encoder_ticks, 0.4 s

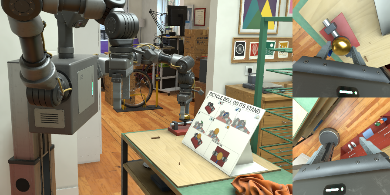R joints -4 141 23 118 -71 50 140, 367 -407 1253, 0 0 -100, 0 -100 0, 110. L joints 109 56 -121 82 -77 12 -82, 528 515 967, 0 0 -100, -30 -95 0, 64. Torso joints 750. Base. Camera 570 -1373 1477, -13 97 -22, 99 14 2
2000,3655,2312,3392,1242,2621,3645,110,3287,2681,676,2981,1177,2189,1110,64,750,0,0,2048

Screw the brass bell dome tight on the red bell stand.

2000,3655,2313,3393,1242,2620,3647,110,3286,2681,675,2983,1177,2188,1686,64,751,0,0,2048
